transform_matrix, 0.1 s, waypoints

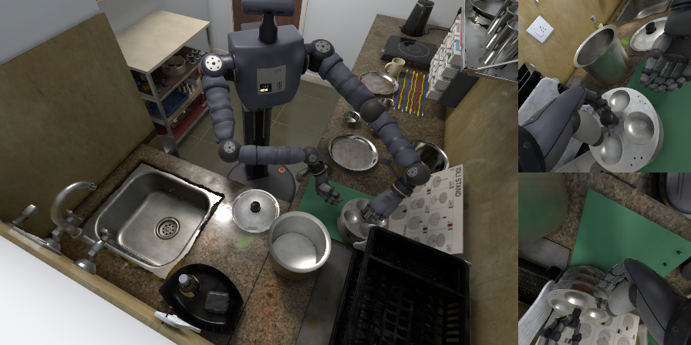R 596 150 116, 80 56 -20, -17 -11 -98, 18, tips 15 30 124, 21 64 126, 4 63 125, -13 64 122, -28 66 109. L 695 225 153, 0 0 -100, -29 96 0, 24, tips 15 -29 124, 24 -69 125, 6 -67 125, -10 -43 56, -21 -41 51. Base. Camera 1012 -303 1028, -56 16 -81, 26 96 1
right matrix: 0.571 -0.169 0.803 0.596 -0.821 -0.114 0.560 0.150 -0.003 -0.979 -0.204 0.116; gripper: 0.018; thumb: 0.015 0.030 0.124; index: 0.021 0.064 0.126; middle: 0.004 0.063 0.125; ring: -0.013 0.064 0.122; little: -0.028 0.066 0.109
left matrix: -0.958 -0.288 -0.001 0.695 -0.288 0.958 -0.005 0.225 0.003 -0.004 -1.000 0.153; gripper: 0.024; thumb: 0.015 -0.029 0.124; index: 0.024 -0.069 0.125; middle: 0.006 -0.067 0.125; ring: -0.010 -0.043 0.056; little: -0.021 -0.041 0.051
base: 0.000 0.000 0.000

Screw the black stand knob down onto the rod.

right matrix: 0.568 -0.176 0.804 0.596 -0.823 -0.124 0.554 0.150 0.003 -0.976 -0.216 0.116; gripper: 0.019; thumb: 0.015 0.030 0.125; middle: 0.004 0.064 0.125; ring: -0.013 0.064 0.121
left matrix: -0.957 -0.290 -0.001 0.695 -0.290 0.957 0.000 0.225 0.001 0.000 -1.000 0.153; gripper: 0.009; thumb: 0.017 -0.050 0.117; index: 0.022 -0.056 0.122; middle: 0.006 -0.056 0.121; ring: -0.010 -0.044 0.055
